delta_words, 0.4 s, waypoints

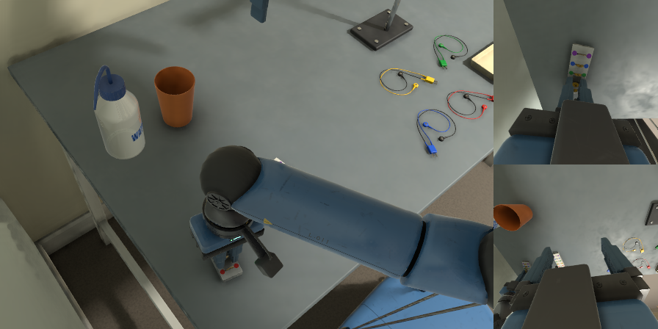R 93 483 681, 0 100 0, 73 0 69, 94. L 14 676 294, 0 100 0, 89 0 45, 13. Camera 707, 6 82 57, 100 -7 0

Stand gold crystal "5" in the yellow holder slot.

R right 0 L down 3 close 3
